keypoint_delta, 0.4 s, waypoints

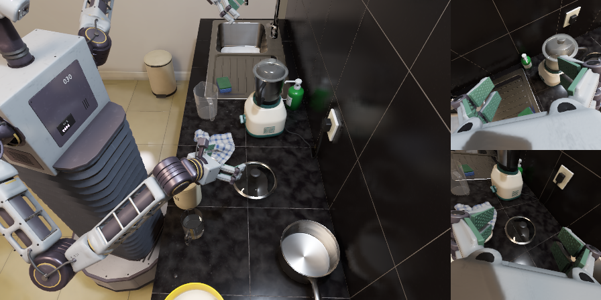R -2 688 532, 57 54 63, 74 0 -67, 112. L 46 501 1119, 73 68 -13, -18 0 -98, 112. Camera 959, 0 77 64, 100 1 0

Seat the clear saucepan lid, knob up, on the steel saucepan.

R558575539493509491487510506 L494497508500502500500502500
